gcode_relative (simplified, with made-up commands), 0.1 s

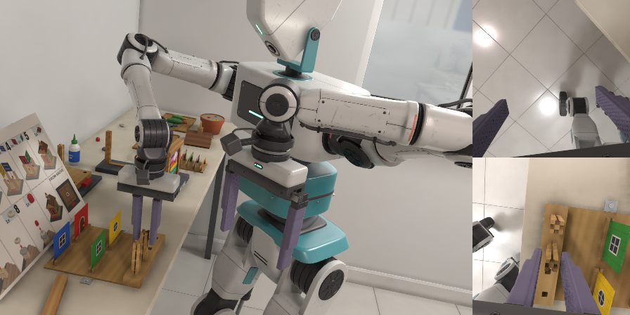R 427 -23 89, -1 0 -100, 70 -71 0, 28. L 380 290 254, 0 0 -100, 14 -99 -1, 128. Base. Camera 854 774 675, -60 -71 -37, -80 59 15

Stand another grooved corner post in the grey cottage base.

T1 G91 G1 X0.0 Y-0.1 Z-1.0
